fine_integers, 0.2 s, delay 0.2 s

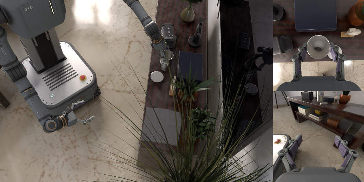R 444 -10 420, 4 96 -28, 100 -4 0, 100. L 477 521 539, 34 32 -88, 70 -72 1, 67. Camera 1077 -235 1810, -36 32 -88, 61 79 4
44396,-964,42018,-14482,-13870,-10873,10029,47714,52138,53893,-26761,-10881,-6764,6703

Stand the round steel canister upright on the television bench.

44391,-993,42017,-14468,-13880,-10894,10029,47710,52124,52582,-26760,-10884,-6766,9216
